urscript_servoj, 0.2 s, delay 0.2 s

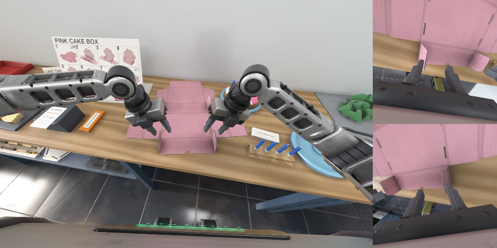R joints 47 35 -50 114 70 -98 61, 385 -88 106, -1 30 -95, 6 -95 -30, 49. L joints 79 48 -90 119 84 -70 74, 375 102 106, 2 -30 -95, 5 -95 30, 48. Torso joints 463. Base. Head 2 52. Camera 115 3 479, 62 2 -79, 3 -100 0
servoj([0.8184, 0.6040, -0.8753, 1.9976, 1.2284, -1.7036, 1.0562]) # right
rq_move(141) # right
servoj([1.3858, 0.8366, -1.5763, 2.0783, 1.4716, -1.2151, 1.2835]) # left
rq_move(143) # left
set_torso([0.463])
set_base([0.000, 0.000, 0.0000])
set_head([0.0334, 0.9069])

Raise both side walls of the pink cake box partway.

servoj([0.8798, 0.6960, -0.8634, 1.8283, 1.2378, -1.7476, 0.8446]) # right
rq_move(118) # right
servoj([1.4384, 0.9375, -1.6166, 1.9341, 1.5327, -1.2988, 1.0415]) # left
rq_move(118) # left
set_torso([0.459])
